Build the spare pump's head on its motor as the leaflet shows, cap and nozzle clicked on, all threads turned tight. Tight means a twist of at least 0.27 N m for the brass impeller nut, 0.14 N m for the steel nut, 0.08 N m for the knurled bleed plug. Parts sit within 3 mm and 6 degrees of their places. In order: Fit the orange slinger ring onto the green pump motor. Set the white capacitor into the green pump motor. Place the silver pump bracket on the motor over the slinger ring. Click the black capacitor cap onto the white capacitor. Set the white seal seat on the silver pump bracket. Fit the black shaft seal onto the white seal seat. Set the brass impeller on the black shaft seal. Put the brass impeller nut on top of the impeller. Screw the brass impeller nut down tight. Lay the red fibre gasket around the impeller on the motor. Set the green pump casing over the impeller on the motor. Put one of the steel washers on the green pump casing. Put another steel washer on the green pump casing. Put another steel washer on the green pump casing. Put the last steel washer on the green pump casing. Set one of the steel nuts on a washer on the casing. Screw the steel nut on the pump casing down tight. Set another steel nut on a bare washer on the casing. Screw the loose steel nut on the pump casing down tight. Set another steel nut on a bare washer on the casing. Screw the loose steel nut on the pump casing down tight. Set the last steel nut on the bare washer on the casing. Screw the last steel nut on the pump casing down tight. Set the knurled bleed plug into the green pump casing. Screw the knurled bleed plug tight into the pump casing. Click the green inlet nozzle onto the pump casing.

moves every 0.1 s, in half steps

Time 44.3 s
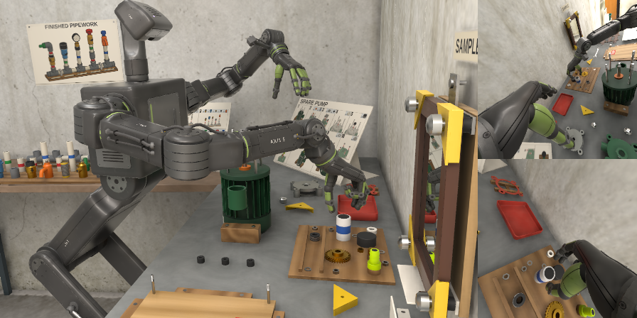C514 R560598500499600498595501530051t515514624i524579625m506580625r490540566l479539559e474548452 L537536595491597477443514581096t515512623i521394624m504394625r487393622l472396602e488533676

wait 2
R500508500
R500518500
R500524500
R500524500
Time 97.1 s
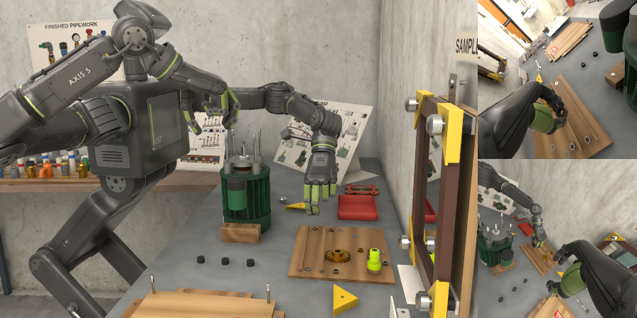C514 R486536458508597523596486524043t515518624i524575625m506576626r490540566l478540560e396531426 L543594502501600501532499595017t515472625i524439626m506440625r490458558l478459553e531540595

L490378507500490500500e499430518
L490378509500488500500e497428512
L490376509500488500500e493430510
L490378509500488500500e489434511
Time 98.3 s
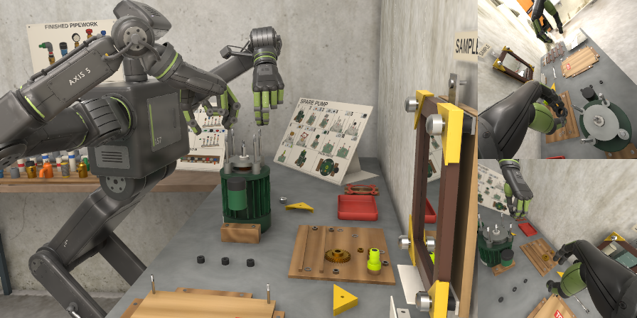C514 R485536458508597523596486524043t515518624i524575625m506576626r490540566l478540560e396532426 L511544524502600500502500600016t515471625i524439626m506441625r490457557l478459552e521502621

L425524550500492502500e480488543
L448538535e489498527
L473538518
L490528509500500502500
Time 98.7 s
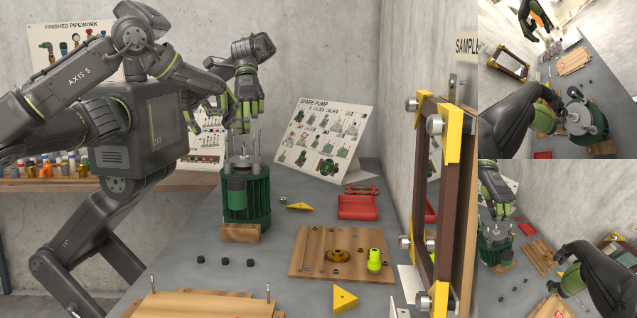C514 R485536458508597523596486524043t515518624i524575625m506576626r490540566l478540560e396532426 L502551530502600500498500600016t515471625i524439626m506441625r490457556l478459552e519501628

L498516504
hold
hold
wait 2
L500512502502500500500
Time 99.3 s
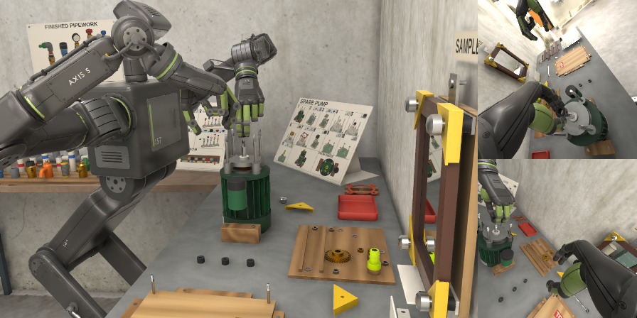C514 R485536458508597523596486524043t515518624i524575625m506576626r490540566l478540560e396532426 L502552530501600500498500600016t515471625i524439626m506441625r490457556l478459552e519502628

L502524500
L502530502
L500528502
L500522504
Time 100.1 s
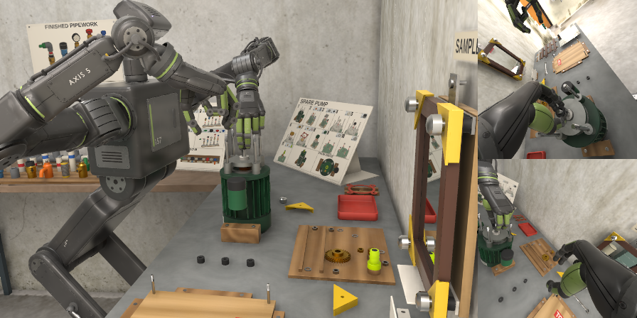C514 R485536458508597523596486524043t515518624i524575625m506576626r490540566l478540560e396532426 L502560530501600501498499600016t515471625i525439626m506441625r490457556l478459552e521505627

L500508504
L500518504
L500522502e502500498
L500518502e502500496
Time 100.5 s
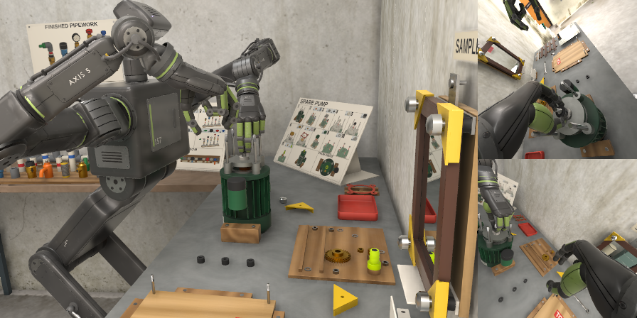C514 R485536458508597523596486524043t515518624i524575625m506576626r490540566l478540560e396532426 L502563530501600501498499600016t515471625i525439626m506441625r490457556l478459552e521505627

L498514502
L498510502
L500504502
hold
hold
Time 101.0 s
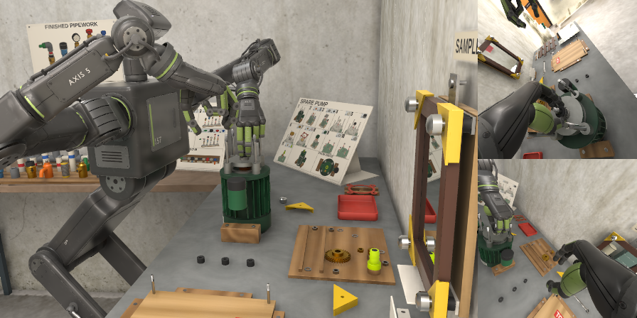C514 R485536458508597523596486524043t515518624i524575625m506576626r490540566l478540560e396532426 L502566529501600501498499600017t515472625i524439626m506441625r490457556l478459552e522506626

Lt501495499i499504499m500501500
Lt500499500i500500501m500500501
Lt500502500i500498500m500498500
Lt500504500i500496500m500496500
Lt500507499i500491499m500490499r500501502l500500502
Lt500505500m500491500r500500504l501501504
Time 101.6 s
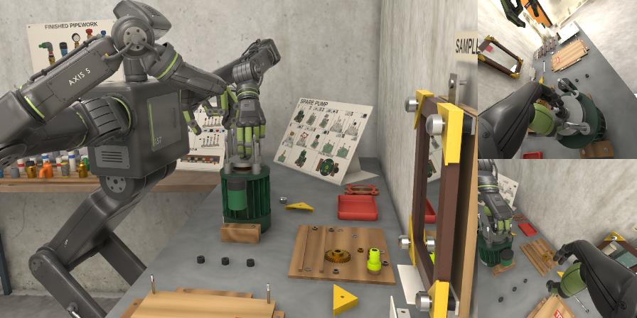C514 R485536458508597523596486524043t515518624i524575625m506576626r490540566l478540560e396532426 L502566529501600501498499600028t515477624i525433626m506434625r490457557l478459552e522506626

Lt500501500i499495500m500494500r500501504l500501503
Lt500498500i499499500l501503504
L498488504t500497500r500503504l501501503
L500470504r500502504l501501504
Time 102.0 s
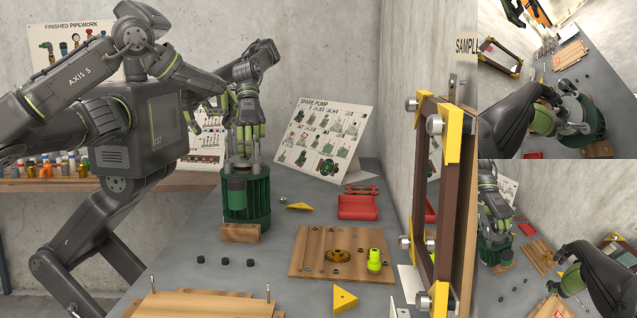C514 R486536458508597523596486524043t515518624i524575625m506576626r490540566l478540560e396532426 L502565530501600501498499600031t515476624i524430625m506431625r490459562l479461557e522506626

L500446502r500501504
L500422502r500500502
L500418502r500500502e482472505
L500434502e484474503
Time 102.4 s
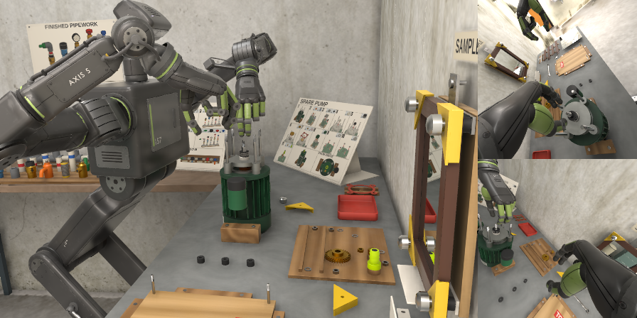C514 R485536458508597523596486524043t515518624i524575625m506576626r490540566l478540560e396532426 L502549530501600501498499600030t515476625i524430625m506431625r490460565l479461559e519501628

L500460502
L500482502
hold
hold
hold
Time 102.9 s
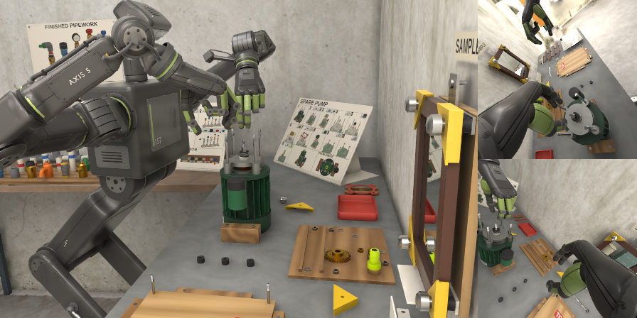C514 R485536458508597523596486524043t515518624i524575625m506576626r490540566l478540560e396532426 L502546530501600501498499600030t515476625i524430625m506431625r490460566l479461559e518499628

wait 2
Lt500504500i500495501m499504498
Lt500515502i498483502m499517486
Lt500527501i496472501m499523470
Lt500531498i493471497m500520459
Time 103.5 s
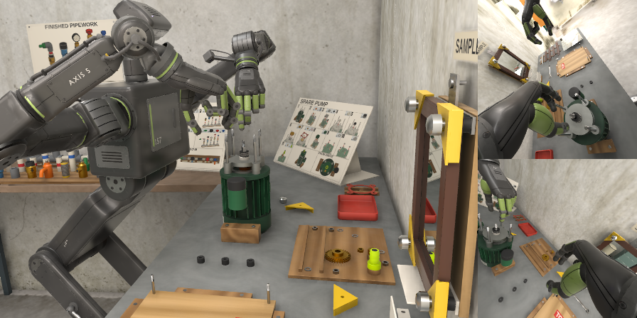C514 R485536458508597523596486524043t515518624i524575625m506576626r490540566l478540560e396532426 L502546530501600501498499600038t515484626i523420627m506442617r490460566l479461559e518500628

Lt500523497i494480496m501508467
Li495491497m501501481
Lm500501491
Lm500501495
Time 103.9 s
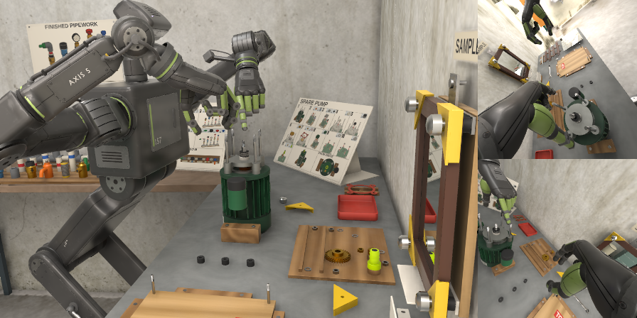C514 R485536458508597523596486524043t515518624i524575625m506576626r490540566l478540560e396532426 L502546530501600501498499600071t515511623i516395624m506455578r490460566l479461559e518500628

L502498502t500495501i500506501
L512498491500498500500t500485501i500511502
L525498477t500485500i500512501
L547498451500496500500t500487496i500507499
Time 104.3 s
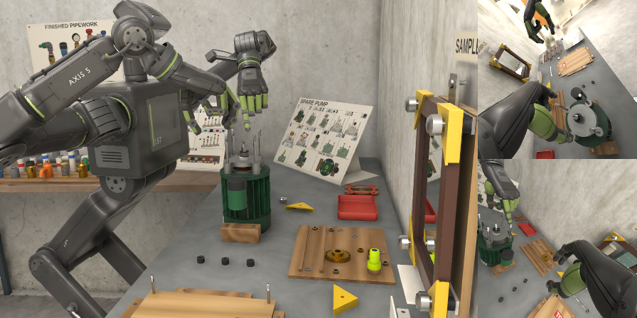C514 R485536458508597523596486524043t515518624i524575625m506576626r490540566l478540560e396532426 L505546527501600502497498600053t515500624i515406627m506456574r490460566l479461559e519500625

L568496432500494500500t500490490
L582500419500492500500t501488484i500507490e518506425
L585506415498490498500t501490486i501512483e516510419
L585518415498488498500t501490491i501511483e513518415
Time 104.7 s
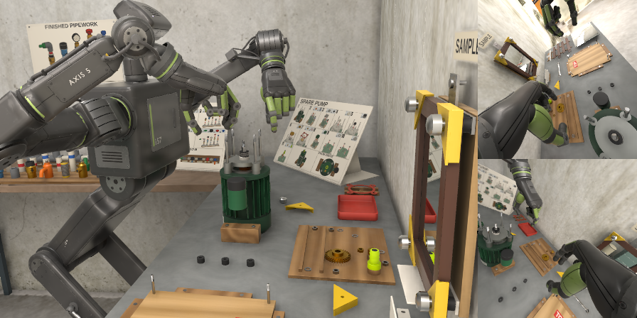C514 R486536458508597523596486524043t515518624i524575625m506576626r490540566l478540560e396532426 L519546512500600502493498600036t516487612i515415621m506456574r490460566l479461559e523502609

L584534419498488498500t500497497i501509490e513528411
L578554424498488498500t500496499i500503497e511536415
L570572430498488498500t500499500e510546421
L559590441498488498500t500496499i500503499m500500499r500500499e508554431
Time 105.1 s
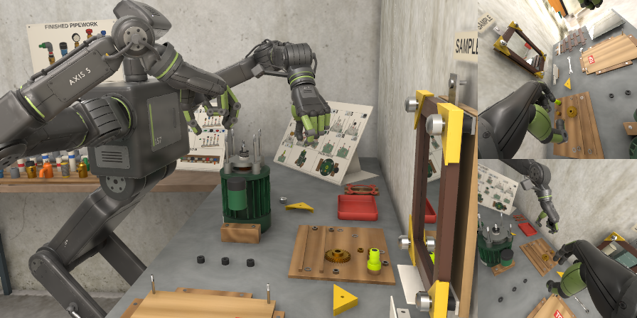C514 R486536458508597523596486524043t515518624i524575625m506576626r490540566l478540560e396531426 L538557493500600502483498599024t516480607i516425608m506456574r490460566l479461559e525509592

L549602451498488498500t500499500i500502500m500501500r500499500e507560440
L540610462498488498500t500496499i501506499m500500499r500500499l500500499e503560450
L532616468498488498500t500502500i500500501m500500501r500500501l500500501e501564452
L528616470498490498500t501497499i501505499m500500499r500500499l500500499e498568456
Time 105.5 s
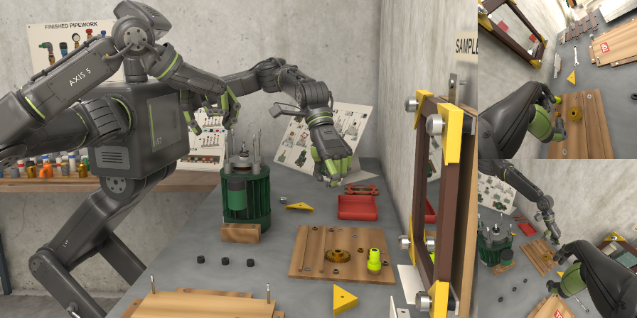C514 R486536458508597523596486524043t515518624i524575625m506576626r490540566l478540560e396532426 L547581483500600501475499597019t516477606i517429607m506456574r490460565l478461559e526523580

L529614472498492498500t500502500i499498500m500500501r500500501l500500501e493574454
L525600479500494498500i500498500e489568455
L517582485500496500500e490566466
L508558492e491556482
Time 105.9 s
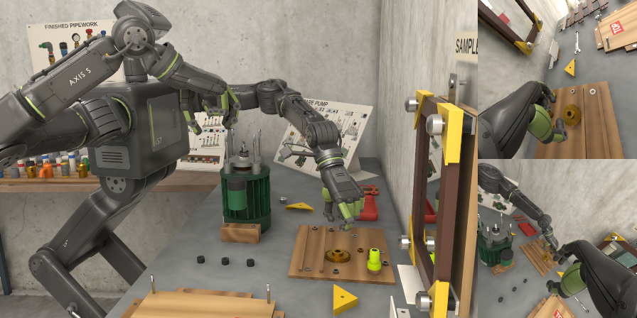C514 R486536458508597523596486524043t515518624i524575625m506576626r490540566l478540560e396532426 L552603478500600501471499596022t516479606i517427607m506457574r490460566l478461560e524537571

L502540498e494548494
L500518500
hold
hold
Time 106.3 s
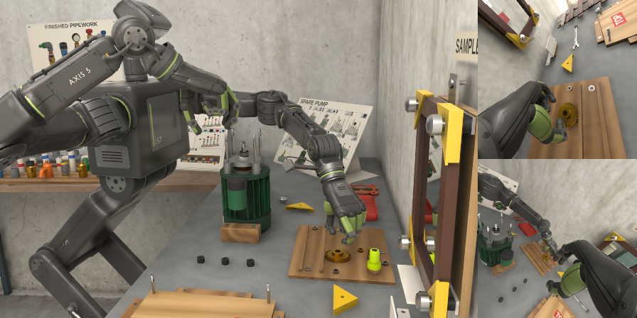C514 R486536458508597523596486524043t515518624i524575625m506576626r490540566l478540560e396531426 L553609477500600501470499596022t516479606i517427607m506456574r490460566l478461560e523544571

hold
hold
L498510504e498518502
L500524504e496532498
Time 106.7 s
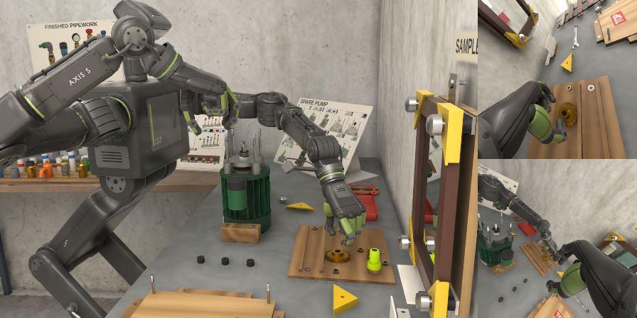C514 R485536458508597523596486524043t515518624i524575625m506576626r490540566l478540560e396531426 L553610477500600501470499596022t516479606i517427607m506456574r490460566l478461560e523545571

L500532502e492538496
L498530500e490536497
L498528502e492530494
L498522502e492524496
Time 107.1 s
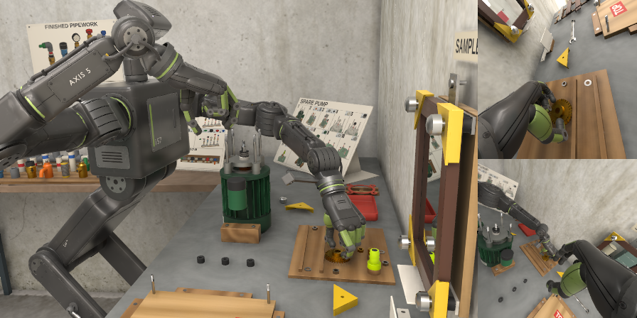C514 R486536458508597523596486524043t515518624i524575625m506576626r490540566l478540560e396532426 L553617477500600501470499596022t516479606i517427607m506456574r490460566l478461560e522552570

L500512502
hold
hold
L498500504t501495500i500504501
hold
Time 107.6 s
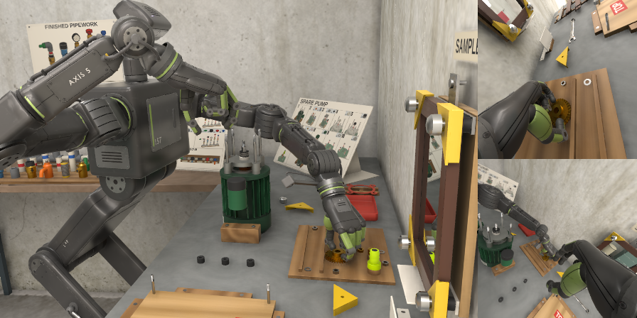C514 R485536458508597523596486524043t515518624i524575625m506576626r490540566l478540560e396532426 L553618477500600501470499596021t517479606i517428607m506456574r490460566l478461560e521554570

Li500504501
Li500504501
Li500504501
Lt500498500i500504500
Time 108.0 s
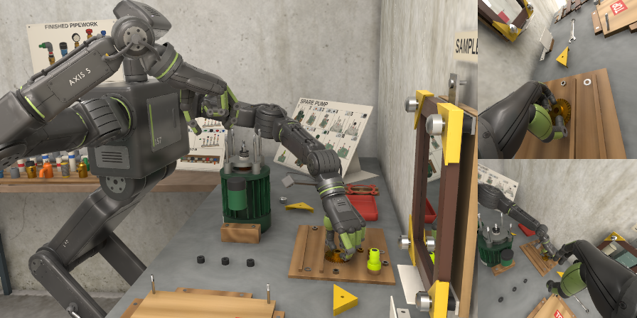C514 R486536458508597523596486524043t515518624i524575625m506576626r490540566l478540560e396532426 L553618477500600501470499596014t517474606i517433607m506457574r490460566l478461560e521554570

Lt500497500i500504500
Lt500501500i501505500
hold
Li500502500
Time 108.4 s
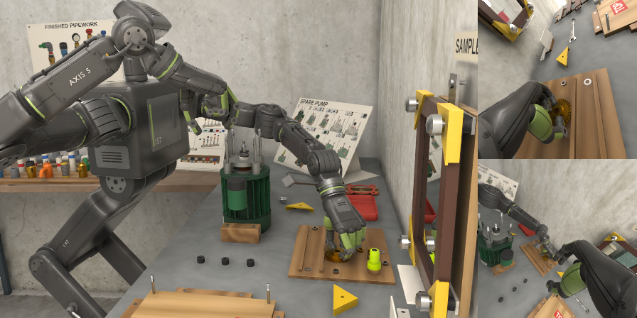C514 R486536458508597523596486524043t515518624i524575625m506576626r490540566l478540560e396532426 L553618477500600501470499595013t517475606i518437607m506457574r490460566l478461560e521554570

Lt500496499m500500499r500500499l501500499
Lt500492498i500503498m500500497r500500497l501500497
Lt501490497i501505497
Lt501492498m500500497r500500497
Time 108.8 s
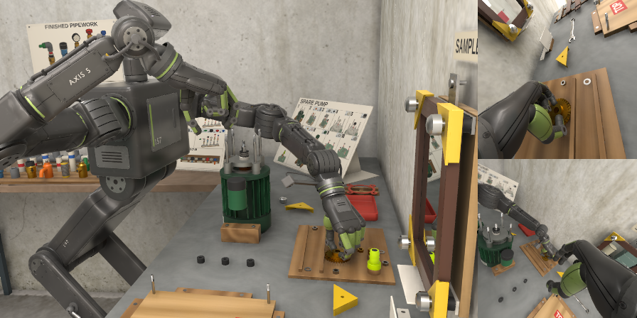C514 R486536458508597523596486524043t515518624i524575625m506576626r490540566l478540560e396532426 L553618477500600501470499596011t517472606i518436607m506457572r490460564l479461557e521554570

Li501507498m500500497r500500497l501499497
Lm500500497
Lm500500497r500500497
L500498502i501508497m500500497r500500497l500500498
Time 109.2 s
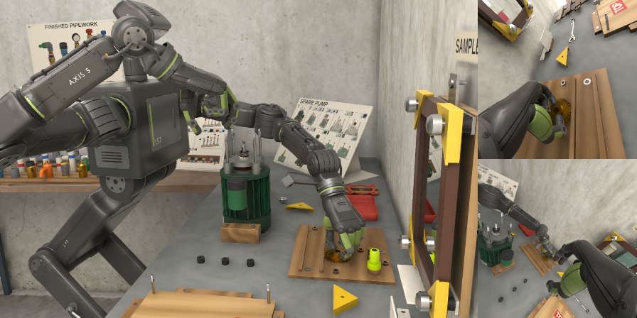C514 R485536458508597523596486524043t515518624i524575625m506576626r490540566l478540560e396532426 L553618477500600501470499596010t517472607i518436607m506456568r490460561l479460555e521554570

L500486502
L498466502m500500497r500499497l500500498
L496430504i501507497m500500497l500499498
L494400508t500494497i501506497
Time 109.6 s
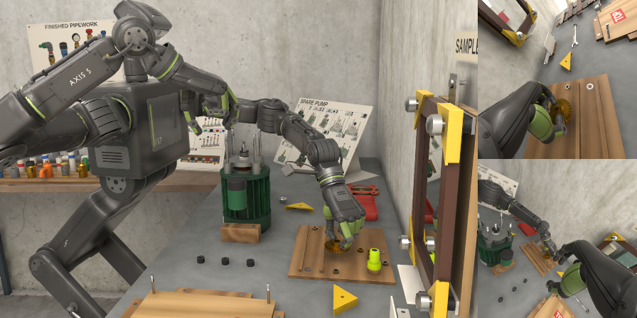C514 R486536458508597523596486524043t515518624i524575625m506576626r490540566l478540560e396532426 L552608477500600501470499595010t518472607i518436608m506456564r490459557l479460552e523550572

L493378510498502498500i501507497m500499498r500499499
L491372513500504500500t500493496i501508496l500499499e513430515
L489370513500506500500r499499499e507426512
L489370511500506500500t500493497r499499499
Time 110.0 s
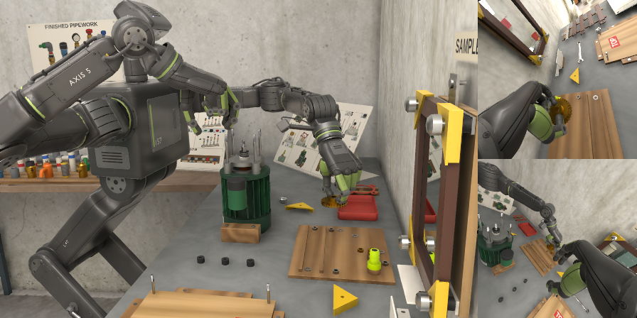C514 R486536458508597523596486524043t515518624i524575625m506576626r490540566l478540560e396532426 L551582479501600501473500596011t518471607i518436608m506455563r490458557l478459551e526536576

L487370515500506500500r499499499
L481372521500508500500
L468380534500508502500e498438528
L455388549500508502500
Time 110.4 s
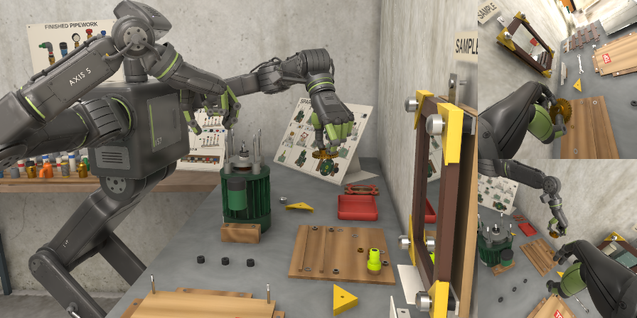C514 R486536458508597523596486524043t515518624i524575625m506576626r490540566l478540560e396532426 L545555485501600500479500598011t518472607i518436608m506455563r490458556l478458551e526523581

L437410566500508500500
L424436578500508500500
L415462589500508502500e507474586
L411480593502508502500e503482588
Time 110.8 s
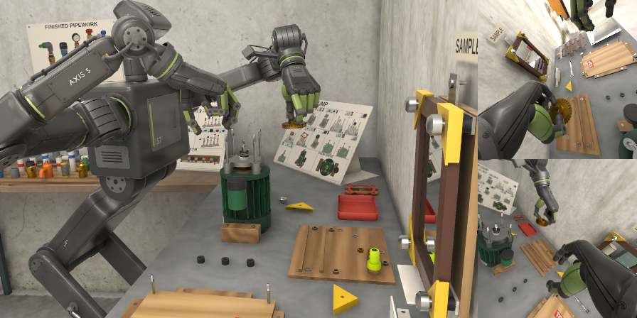C514 R486536458508597523596486524043t515518624i524575625m506576626r490540566l478540560e396531426 L529543502501600500485500599011t518472607i518436608m506455563r490458556l478458551e528514597

L409492593502506502500e499488586
L407500593500506502500e494494582
L407508593500506502500e491496583
L415520589502506502500
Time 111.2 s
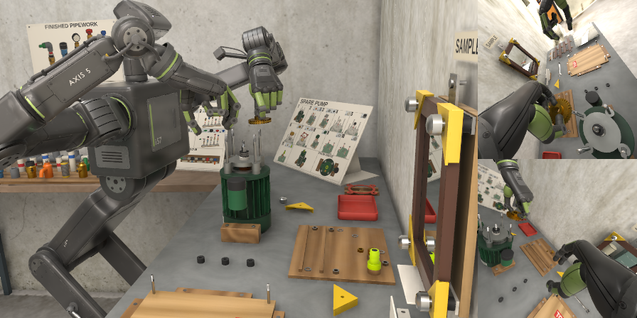C514 R485536458508597523596486524043t515518624i524575625m506576626r490540566l478540560e396532426 L510544521502600500489500599011t518472607i518436608m506455563r490458556l478458551e526512616

L432536570
L452550547500504502500
L473548525
L489534511
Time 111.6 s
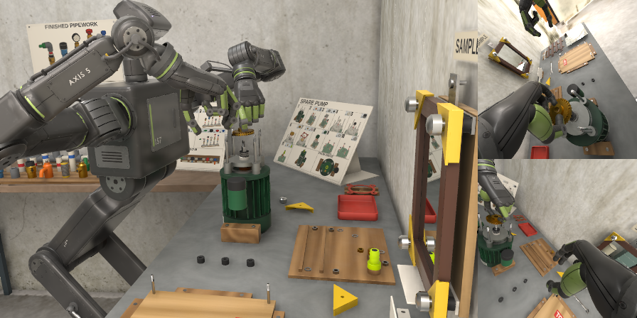C514 R485536458508597523596486524043t515518624i524575625m506576626r490540566l478540560e396532426 L502554530502600500491500600011t518472607i518436608m506455563r490458556l478458551e526516625

L498516504
hold
hold
hold
L498498502
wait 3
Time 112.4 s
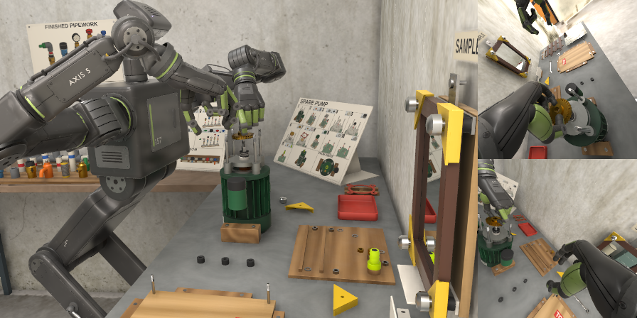C514 R486536458508597523596486524043t515518624i524575625m506576626r490540566l478540560e396532426 L502555530501600501491499600011t518472607i518436608m506455563r490458556l478458551e526517625

L500508502500500502500
L500518502502500502500
L500526502
L498526502
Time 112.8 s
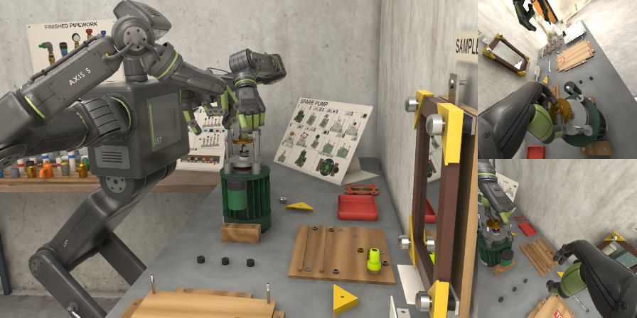C514 R486536458508597523596486524043t515518624i524575625m506576626r490540566l478540560e396532426 L502559530500600502491498600011t518472607i518436608m506455563r490458556l478458551e527519625

L498520504
L498512504
hold
hold
